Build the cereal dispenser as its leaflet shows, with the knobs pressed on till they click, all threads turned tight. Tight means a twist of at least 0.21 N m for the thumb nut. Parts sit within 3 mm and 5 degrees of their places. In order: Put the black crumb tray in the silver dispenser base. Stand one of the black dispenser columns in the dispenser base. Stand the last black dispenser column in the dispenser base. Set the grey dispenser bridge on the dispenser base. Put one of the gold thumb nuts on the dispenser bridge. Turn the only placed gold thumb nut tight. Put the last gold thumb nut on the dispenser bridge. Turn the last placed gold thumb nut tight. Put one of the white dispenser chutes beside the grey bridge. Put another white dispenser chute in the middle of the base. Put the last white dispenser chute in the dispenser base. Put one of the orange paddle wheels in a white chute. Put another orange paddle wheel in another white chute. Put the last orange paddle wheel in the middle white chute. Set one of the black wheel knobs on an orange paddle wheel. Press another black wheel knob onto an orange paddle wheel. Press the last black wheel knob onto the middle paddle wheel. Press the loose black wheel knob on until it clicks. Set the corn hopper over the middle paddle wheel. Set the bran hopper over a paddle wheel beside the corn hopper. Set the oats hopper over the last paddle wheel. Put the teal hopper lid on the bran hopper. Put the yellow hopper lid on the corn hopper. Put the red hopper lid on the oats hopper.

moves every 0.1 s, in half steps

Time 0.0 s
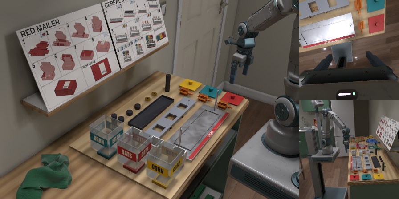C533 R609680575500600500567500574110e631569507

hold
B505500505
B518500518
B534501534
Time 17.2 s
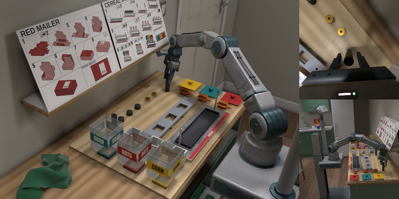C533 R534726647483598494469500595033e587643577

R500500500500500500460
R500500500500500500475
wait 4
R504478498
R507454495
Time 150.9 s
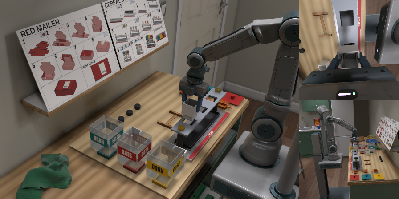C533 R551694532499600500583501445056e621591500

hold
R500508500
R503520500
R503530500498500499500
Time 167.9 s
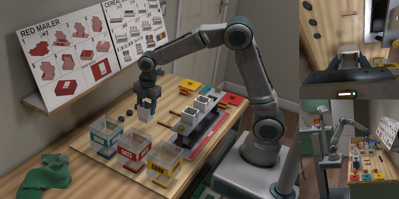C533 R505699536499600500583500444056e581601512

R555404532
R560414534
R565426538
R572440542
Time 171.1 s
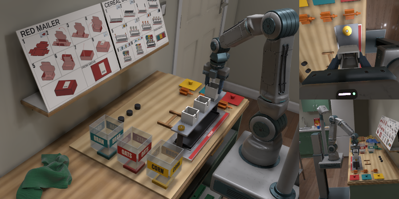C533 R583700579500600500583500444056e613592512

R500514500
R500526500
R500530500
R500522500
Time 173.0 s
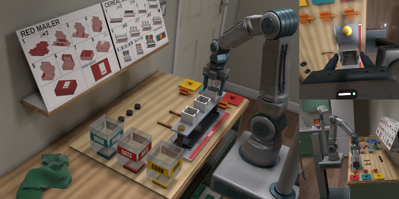C533 R583700579500600500583500444070e613593512

R501444514
R502462547
R501482581
R501496602
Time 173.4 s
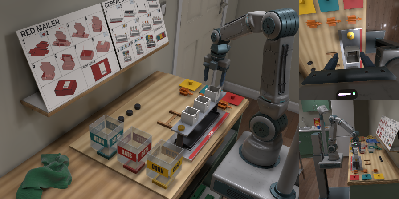C533 R583692587500600500583500444070e611593514

R500504606500500500531
R501512602
R502530592
R501554575
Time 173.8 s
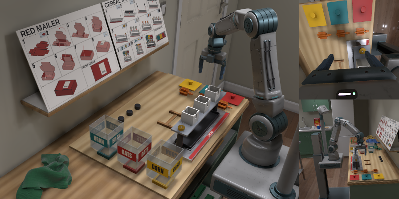C533 R584694608500600499583500444101e601598530

R500576561
R501590551
R500594545
R503590537
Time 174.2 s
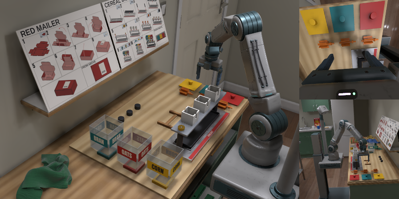C533 R584711619500600499583499444101e594607544

R499580526
R501566514
R500550506
R500526500
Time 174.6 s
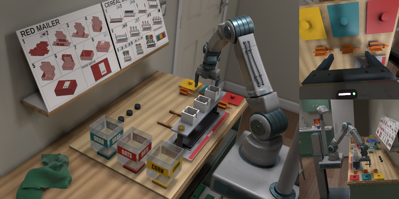C533 R584725622500600499583499444101e591613553

R500508500
hold
hold
R504520498
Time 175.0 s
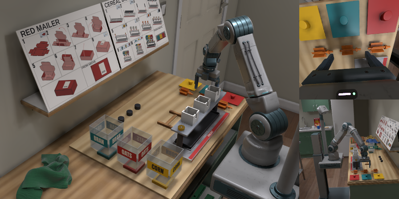C533 R584726622500600500583500444101e591614553

R507538498500498500500
R507550498
R503546500
R500538497
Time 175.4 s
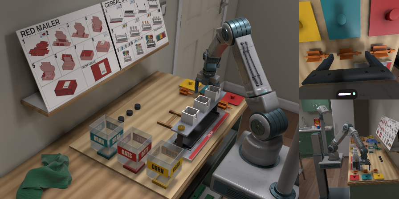C533 R585735622500600500584500445101e590617557

R498530499
R500518500
hold
hold
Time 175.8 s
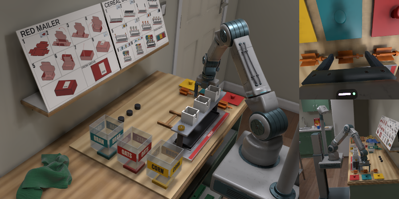C533 R585739622500600500583500445101e589619559

R500498500500500500479
hold
hold
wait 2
R500500500502500501494
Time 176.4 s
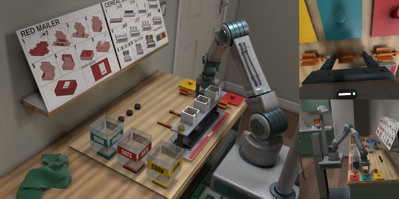C533 R585739622500600500583500445085e589619559

hold
hold
hold
R500476500
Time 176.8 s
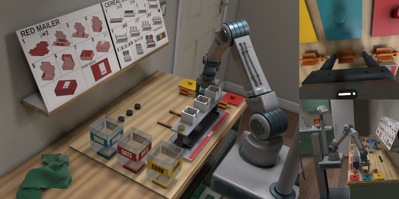C533 R585739622500600500583500445085e590619559

R501448498
R500416494
R499400489
R499388489
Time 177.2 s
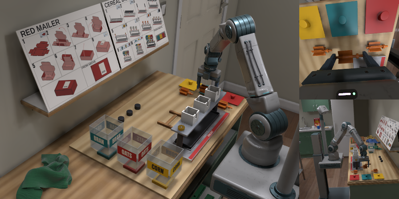C533 R585722621499600500583501445085e592612551

R501384487498500499500
R501382487
R500384484
R500392476
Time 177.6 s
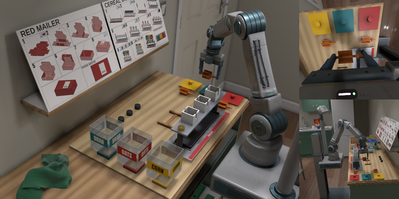C533 R585698618500600500583500445085e597604540

R500406463
R499432441
R500458418
R499480398
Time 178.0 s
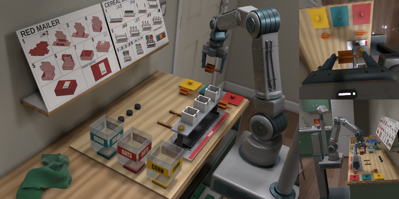C533 R585686605500600500583500445085e604597527

R498492387
R499498382
R501502387
R500516415
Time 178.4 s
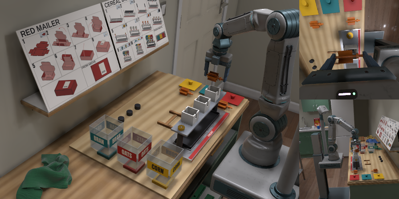C533 R585686582500600500583500445085e616592510

R499526449498500499500
R499522480
hold
hold
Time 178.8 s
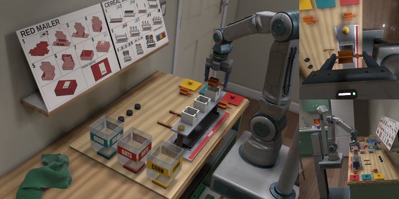C533 R585689578500600500583500445085e619592506

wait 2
R500500500
R500502500
R500514500
R502526501
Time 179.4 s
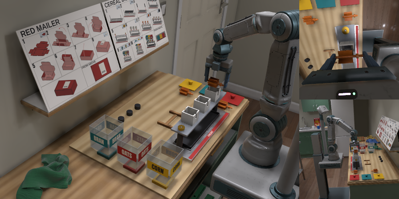C533 R585690578500600500583500445085e618592507

R503534500
R503534500
R503532500
R503538500
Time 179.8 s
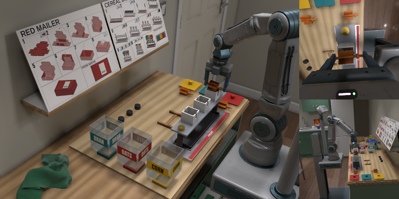C533 R585695578499600501583501445086e617592509

R503538500
R503528500
R503514500
R500506500
